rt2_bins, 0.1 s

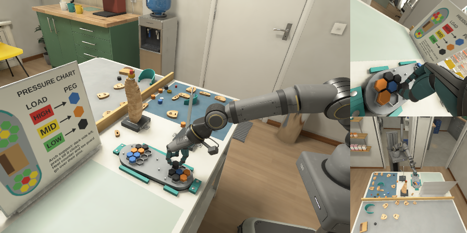R 658 104 56, 0 0 -100, 99 16 0, 9, tips 13 25 104, 13 54 105, 6 38 53. Base. Camera 620 598 596, 9 -81 -58, -99 -15 7

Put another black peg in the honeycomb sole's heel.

0 128 128 127 128 128 128 255 128 128 128 128 128 128 128 128 128 128 128 128
